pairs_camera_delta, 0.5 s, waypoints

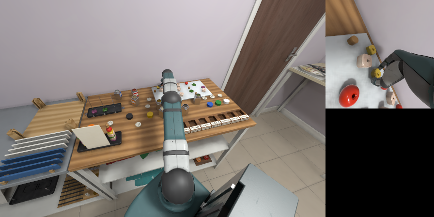R 34 -192 1113, 31 57 76, -43 -63 65, 15, tips 15 25 124, 16 67 126, 6 43 75. Base. Head -42 44. Camera 1521, 0 -72 -69

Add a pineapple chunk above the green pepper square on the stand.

position x=-2 y=-12 z=-14 rotation rx=+0.0 ry=+0.3 rz=+0.4 grip=-15 thumb thumb_x=+1 thumb_y=+10 thumb_z=-2 index index_x=+1 index_y=-8 index_z=-2 middle middle_x=+0 middle_y=+0 middle_z=-6 | base forward=+0 left=+0 turn_left=+0.0 | head pan=+0.2 tilt=+0.0
